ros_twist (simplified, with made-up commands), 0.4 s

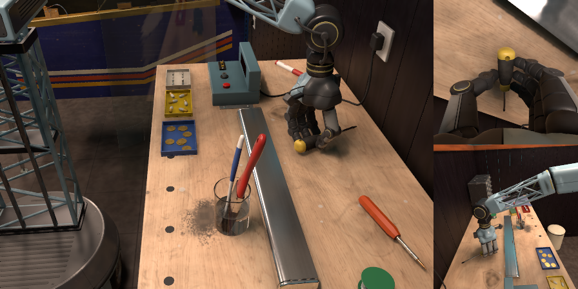R 282 929 31, 3 5 -100, -89 -44 -5, 26, tips 0 -26 176, 30 23 178, 0 24 178, -30 21 178. Camera 1086 621 610, -81 6 -59, 8 100 -1

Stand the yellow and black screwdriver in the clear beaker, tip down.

twist: {linear: {x: 0.047, y: -0.063, z: 0.140}, angular: {x: 0.00, y: 0.02, z: -0.42}}
gripper: {position: 0.011}
thumb: {thumb_x: 0.000, thumb_y: 0.000, thumb_z: 0.000}
index: {index_x: 0.000, index_y: 0.000, index_z: 0.000}
middle: {middle_x: 0.000, middle_y: 0.000, middle_z: 0.000}
ring: {ring_x: 0.000, ring_y: 0.000, ring_z: 0.000}
